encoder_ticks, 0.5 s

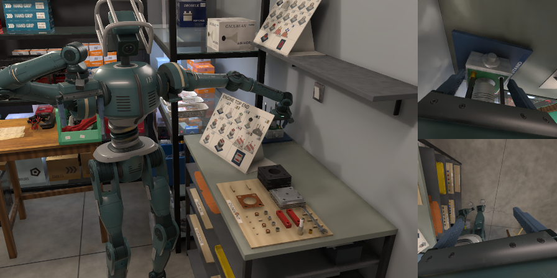R joints 137 62 -103 108 -60 110 -132, 360 -298 418, 0 0 -100, 0 -100 0, 110. L joints 53 84 -89 33 92 -78 -69, 141 809 80, -44 14 -89, -34 -94 2, 94. Torso joints 481. Base. Camera 1524 -628 842, -75 53 -40, 58 82 1
3611,2757,871,3275,1368,3305,551,110,2656,3007,1037,2426,3097,1160,1265,94,481,0,0,2048

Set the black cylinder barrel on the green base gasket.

3611,2758,871,3275,1368,3305,551,110,2694,3044,1061,2474,3047,1122,1277,97,481,0,0,2048
